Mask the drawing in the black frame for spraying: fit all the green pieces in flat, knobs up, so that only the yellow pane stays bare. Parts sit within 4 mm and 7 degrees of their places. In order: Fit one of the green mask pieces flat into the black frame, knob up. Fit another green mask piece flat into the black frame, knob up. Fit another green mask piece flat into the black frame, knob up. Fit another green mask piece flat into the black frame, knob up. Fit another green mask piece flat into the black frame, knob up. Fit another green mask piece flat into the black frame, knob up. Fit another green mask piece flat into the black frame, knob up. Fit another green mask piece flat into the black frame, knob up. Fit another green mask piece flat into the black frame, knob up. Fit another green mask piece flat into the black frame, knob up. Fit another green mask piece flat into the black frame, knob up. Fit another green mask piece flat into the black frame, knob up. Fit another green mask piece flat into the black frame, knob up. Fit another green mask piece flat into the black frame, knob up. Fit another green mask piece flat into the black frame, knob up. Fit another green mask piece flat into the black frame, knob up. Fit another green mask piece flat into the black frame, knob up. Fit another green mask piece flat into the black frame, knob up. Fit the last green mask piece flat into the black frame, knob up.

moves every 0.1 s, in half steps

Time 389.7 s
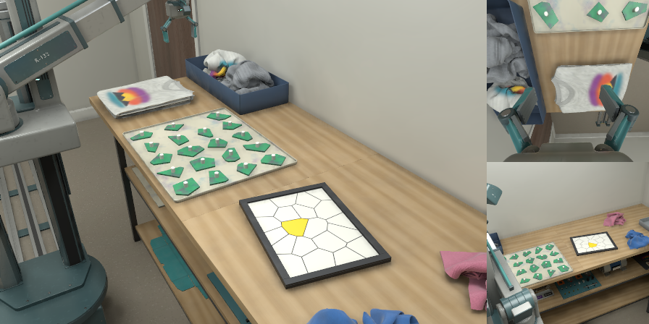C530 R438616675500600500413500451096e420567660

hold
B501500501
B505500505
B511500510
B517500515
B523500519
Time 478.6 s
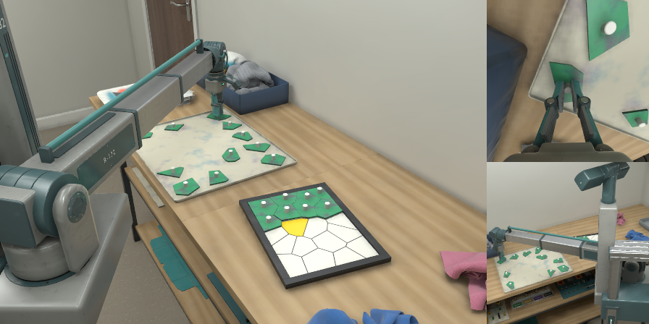C530 R469679654500600500450500413012e462621630

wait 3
R500490500
R500478500
R501462494500498500500
R505450484500496500500
R509452461500488500500
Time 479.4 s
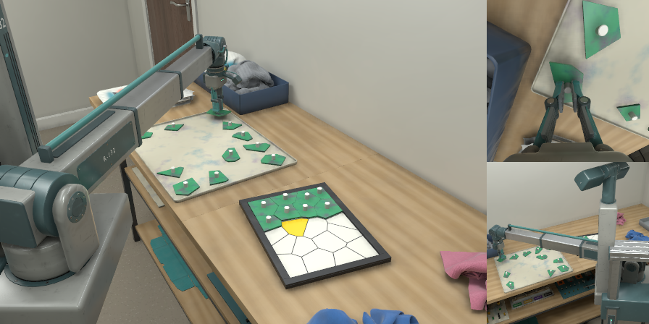C530 R470673653500600500451500413012e462617629

R516460435500480500500
R525474401500468500500
R532486372500460500500
R538494348500452500500
R541498335498448499500
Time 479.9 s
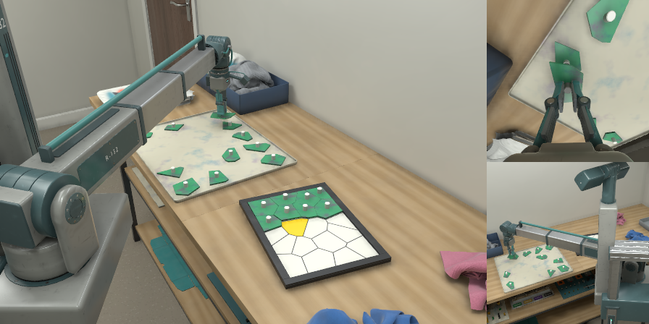C530 R475669631500600501474501404012e466612610

R543498328498444499500
R542500325498444499500
R543500323498444499500
R544500321500444500500
R543500323500442500500
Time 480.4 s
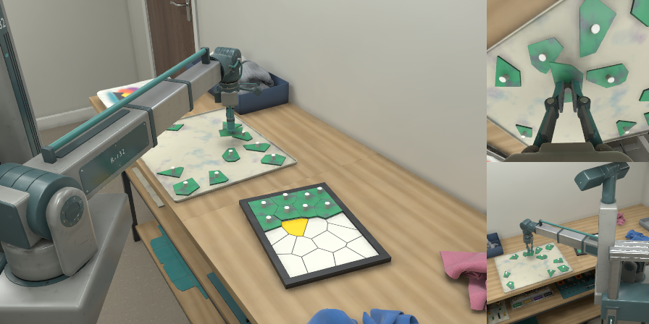C530 R484669596500600501512501401012e472612577

R543500323499442502500
R543500323498442499500
R543500323498444499500
R543500323498444499500
R543500323498444499500
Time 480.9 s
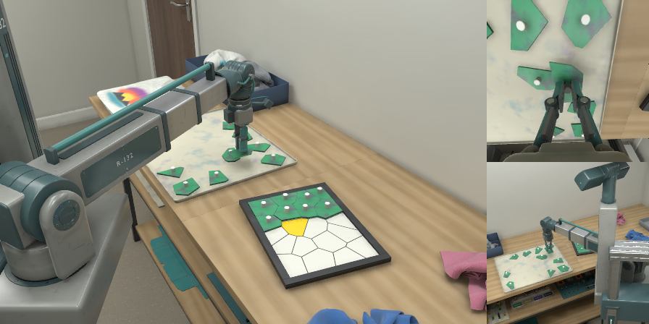C530 R493669561500600501549501413012e478612543

R543500323498444499500
R543500323498444499500
R543500323498442499500
R543500323498442499500
R543500323498442499500
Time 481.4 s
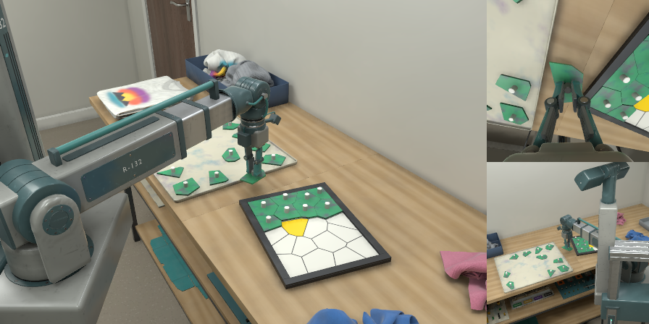C530 R501669526500600501578500438012e484612511

R543500323498444499500
R545500324498444499500
R545500324498444499500
R545500324498442499500
R543500323498442499500
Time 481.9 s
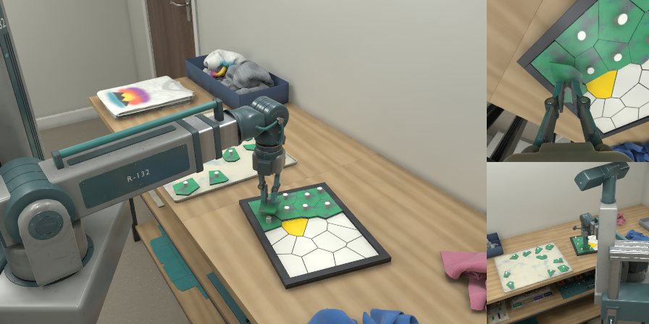C530 R510669491500600501596500472012e489613481

R543500323498442499500
R542500325498444499500
R542502334498448499500
R538506348498452499500
R533510375498460499500
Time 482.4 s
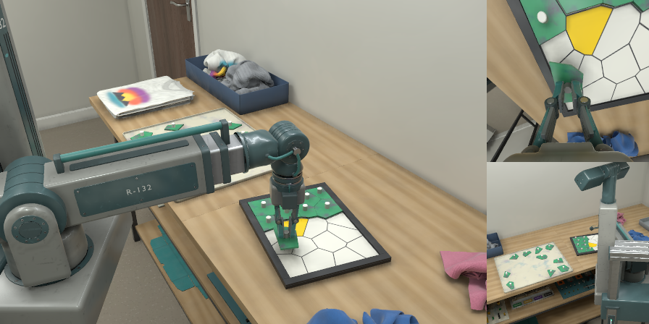C530 R518669459500600501600500508012e494613453

R525512403497468501500
R517512438497478501500
R510510464
R506506483498494499500
hold
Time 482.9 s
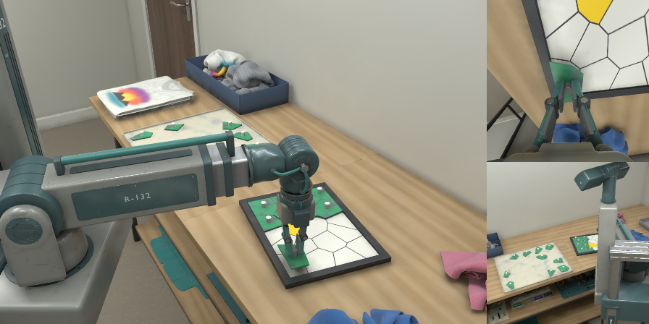C530 R521671448500600500598500520012e497615443

hold
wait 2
R499506502
R498514503
R498518503
R498520503
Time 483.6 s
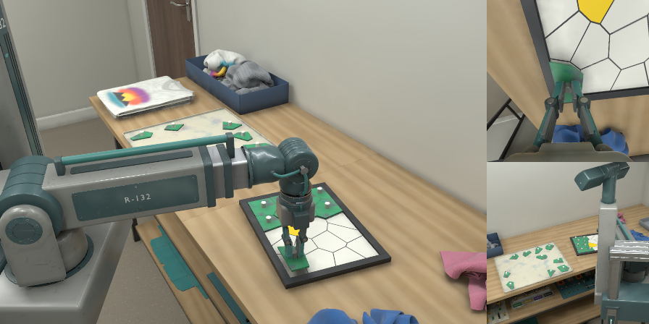C530 R521673448500600500598500520012e496616443

R499520502
R497520501
R497514498
R498508496
R498506496
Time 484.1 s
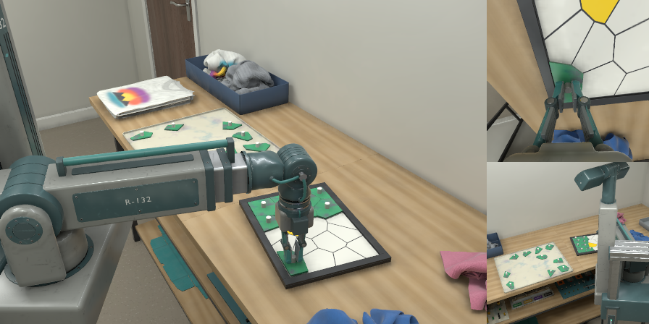C530 R520676448500600500598500520012e496618443

hold
R499504497
R500504500
R500504500
hold
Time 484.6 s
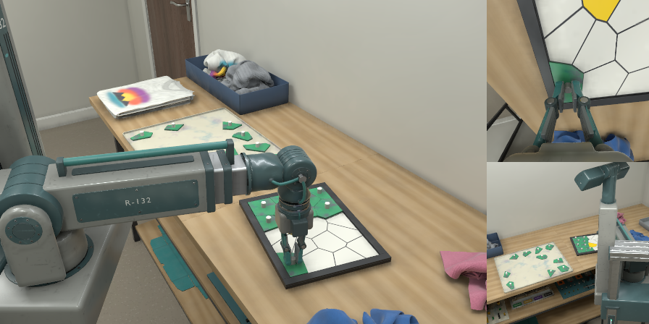C530 R520677448500600500598500520012e496619442

hold
R500502500500500500510
R500502500500500500509
hold
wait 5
R500492500
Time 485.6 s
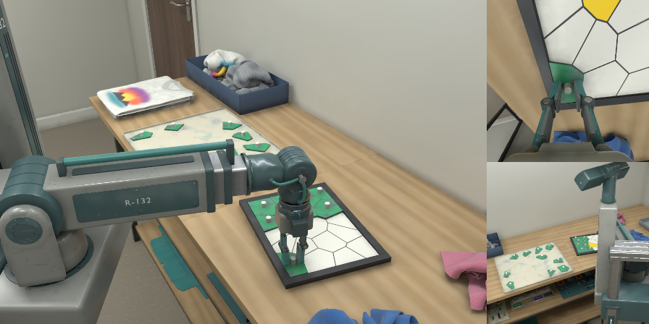C530 R520677448500600500598500520021e496619442

R500482500
R499470506500504500500
R494460513500510500500
R487460534500524500500
R478466557500540500500
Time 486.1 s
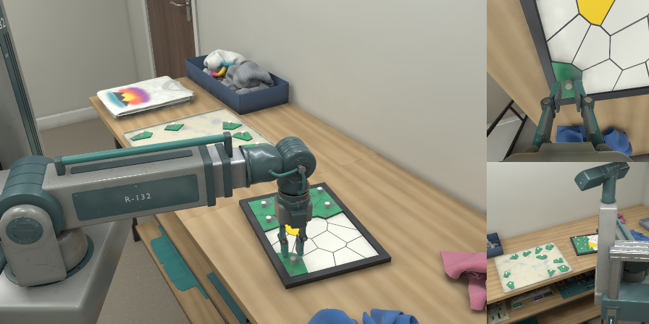C530 R519671450500600500599500515021e495615444

R462478587500560500500
R449488612500578500500
R436496630502594501500
R425500640502602501503
R416500643503608499500
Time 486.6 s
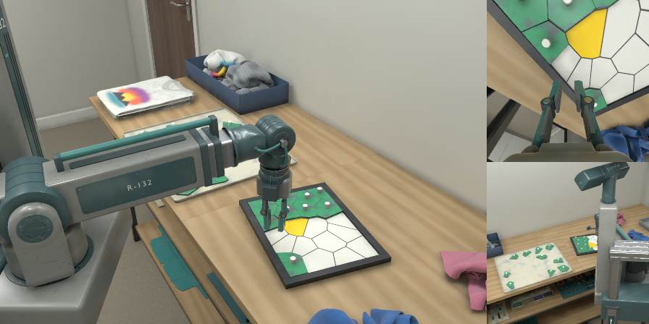C530 R510669471500600499593500464021e487613461

R409500644502610501500
R403500642502610501500
R399500637502610501500
R392500633502610501500
R385500629502612501500
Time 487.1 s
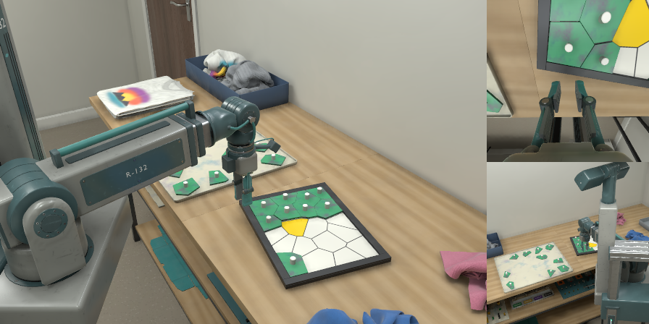C530 R491669498500600499545499411024e472613482

R381500624502612501500
R377500620502610501500
R374500613502608501500
R374502604502606501503
R385506590502596501500
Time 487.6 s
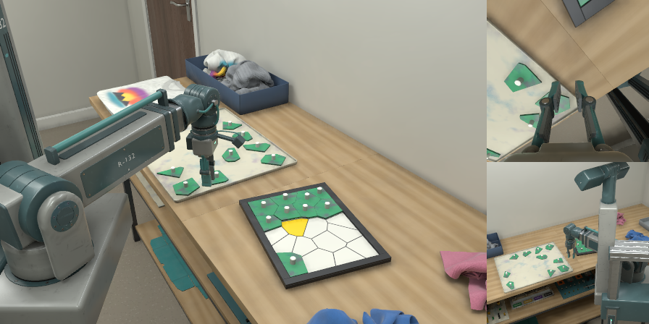C530 R467668521500600499472499404024e453613501

R402510574502580501500
R426518553502560501500
R449522535502542501500
R472522520
R488518509
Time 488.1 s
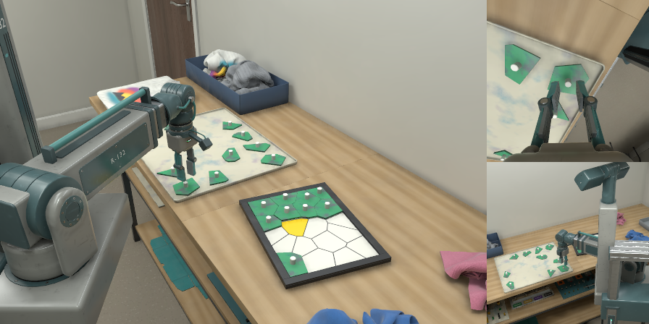C530 R452672532500600500436500423027e442615510

R495512504
hold
hold
hold
hold
R500510500
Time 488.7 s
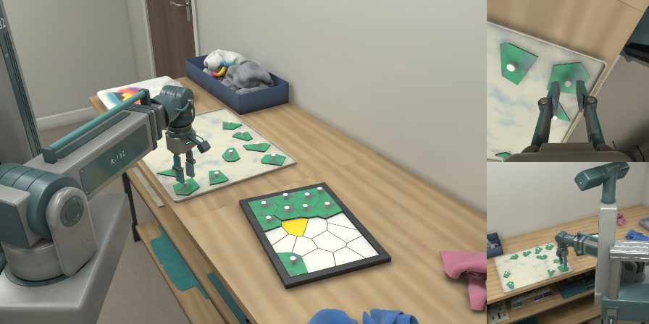C530 R452673533500600500435500424027e441616510

R499520502
R499528502
R499528502
R499522502
R499516502
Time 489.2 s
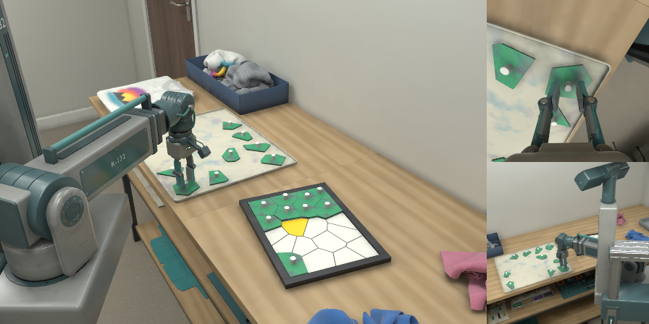C530 R452678533500600500435500424027e441620510

hold
hold
hold
R500500500500500500473
hold
hold
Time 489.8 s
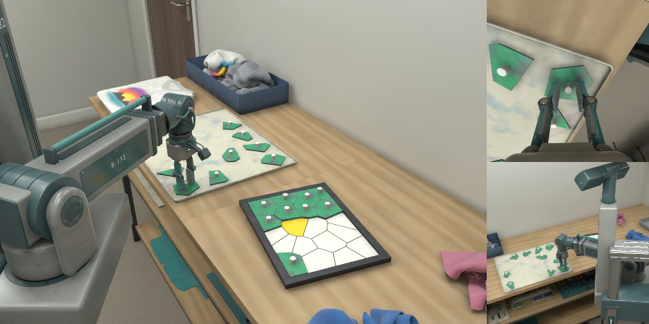C530 R452679533500600500435500424026e441621510

hold
hold
hold
hold
hold
R500490500
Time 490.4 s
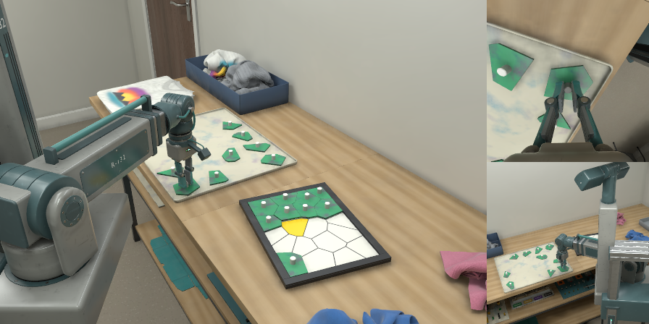C530 R452679533500600500435500424012e441621510

R501478498
R505462496500496500500
R512452491500490500500
R528452480500476500500
R548458463500458500500
